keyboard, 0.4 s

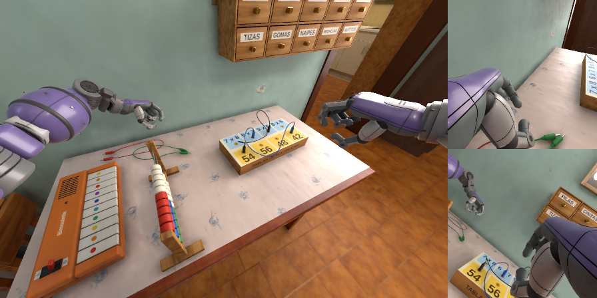R 237 213 280, -34 85 41, -54 -53 65, 11, tips 17 28 106, 18 65 107, 7 43 74, -10 40 66. L -255 341 493, 55 82 -17, -32 2 -95, 12, tips 17 -28 107, 17 -66 107, 6 -43 74, -10 -40 66. Base. Camera 471, 0 69 72, 100 0 0

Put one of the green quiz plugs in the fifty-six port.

R> x1 L> d36 f83 s7 i1 e4
